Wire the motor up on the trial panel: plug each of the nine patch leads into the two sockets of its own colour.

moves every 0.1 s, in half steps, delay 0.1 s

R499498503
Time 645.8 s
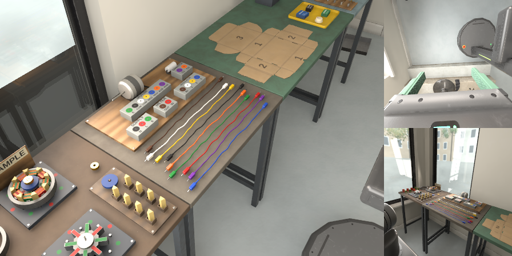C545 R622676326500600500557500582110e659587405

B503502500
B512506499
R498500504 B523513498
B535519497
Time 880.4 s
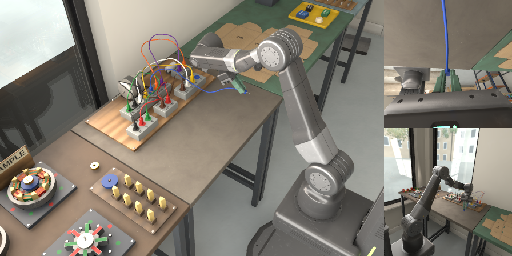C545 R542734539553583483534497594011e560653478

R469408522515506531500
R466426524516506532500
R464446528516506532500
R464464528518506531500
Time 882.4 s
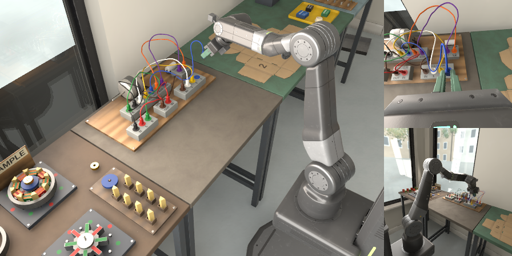C545 R503721568447575539558499581011e577644469

R487584509505502508500
R482574512504502507500
R476562515503500505500
R478540514
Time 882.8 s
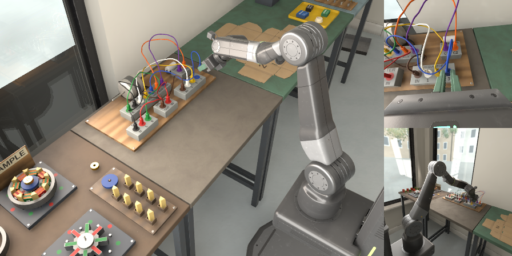C545 R499738571443571542559500581011e571648476

R482520512
R489504505
hold
hold
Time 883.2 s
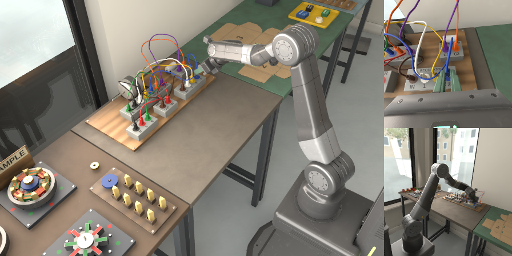C545 R496740573443571542559500581011e568650479

R502498499
hold
R502502499
R502504499
R502512499498502501500
R503518498
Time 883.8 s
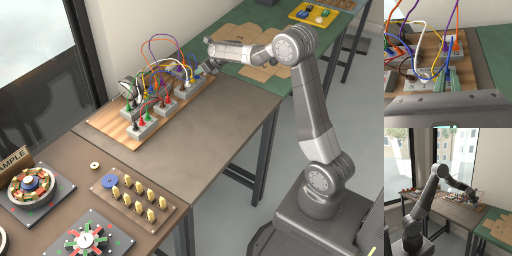C545 R496741573443571542559500581011e568650479

R502516496500500500500
hold
hold
R500512500
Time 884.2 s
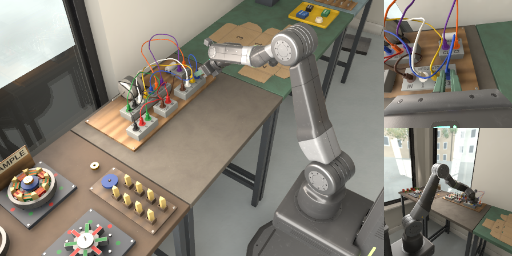C545 R497743573443570542559500580011e568651480

R500524500
R500530500
R500534500
hold
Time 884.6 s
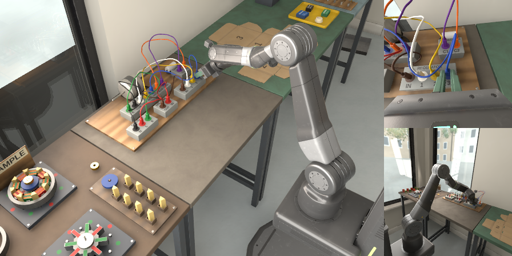C545 R497745573442569543559500580011e567651481

hold
R500516500
R500506500
R500502500
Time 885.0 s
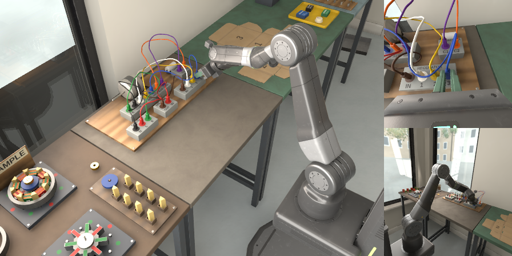C545 R497745573442569543560500580011e567651480

R502498499
hold
R502498499
hold
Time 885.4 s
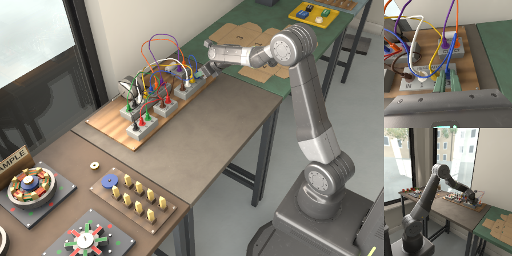C545 R497745573443571542559501580011e567651480

hold
R502502499
R502504499500500500510
R502504499500500500508
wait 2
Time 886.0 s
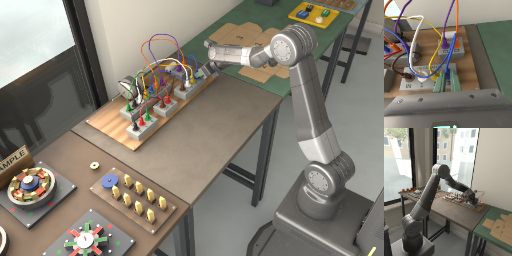C545 R497745573442570542559501581020e567651481

hold
R501498497
hold
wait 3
R512486490
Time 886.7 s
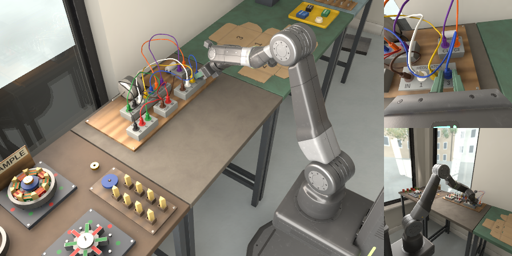C545 R497746573443571542559501580019e567651481

R524468482
R534446476
R540434469
R540420467
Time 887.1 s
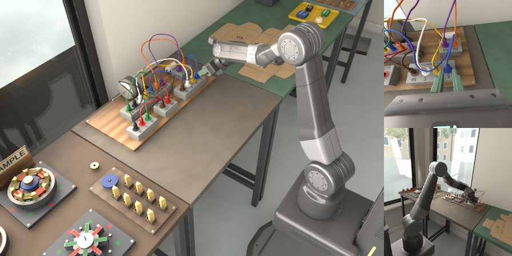C545 R503736569443570542559500580019e574646473

R538410466
R529408457
R518414443500500500525
R499432425
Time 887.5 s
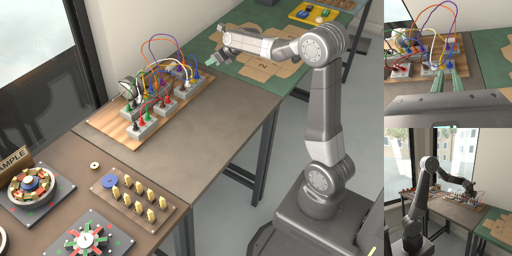C545 R509717559443570542559500580019e585639460

R482450414
R474468419
R474480434
R478490452
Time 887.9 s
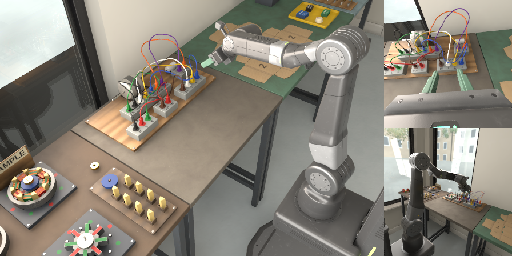C545 R505709543443570542560500580044e591636448

R487494468
R495496484
hold
hold
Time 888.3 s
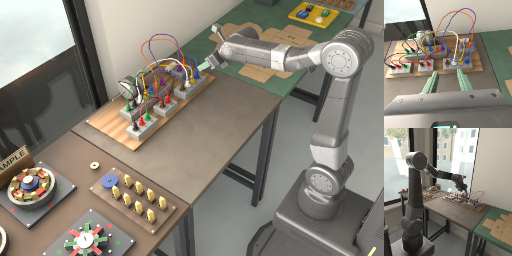C545 R503709539443570542559500580044e592636447

hold
hold
hold
hold
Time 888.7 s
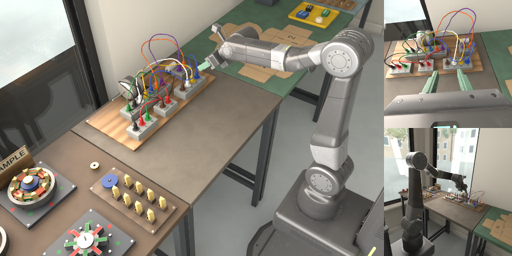C545 R503709539443570542559500580044e592636447

hold
hold
hold
hold
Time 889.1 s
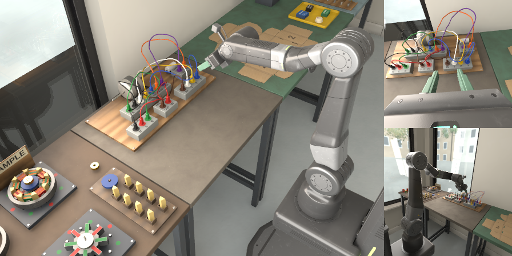C545 R503709539443570542559500580044e592636447

done
